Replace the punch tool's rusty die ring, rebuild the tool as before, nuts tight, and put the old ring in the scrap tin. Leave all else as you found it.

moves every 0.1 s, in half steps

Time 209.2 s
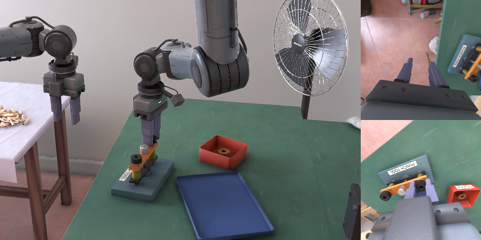C525 R483653540500600500553500585027e520575466 L427641542500600500596500471042e379575478

R499504498500612500500
R499502498500612500500
R499502498500610500500
R499502498501612502500
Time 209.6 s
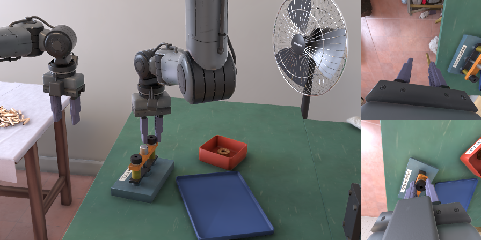C525 R483653540500600500599500517027e513576459 L427641542500600500596500471042e379575478

R499502498501612502500
R499502498500612500500
R499500498500612500500
R499500498501612502500
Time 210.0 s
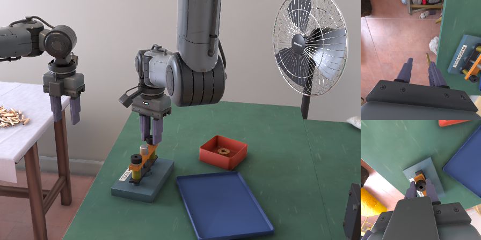C525 R484653540500600500578500438027e508577455 L427641542500600500596500471042e379575478

R499500498500610500500
R499500498500610500500
R499498498501612502500
R499498498501612502500
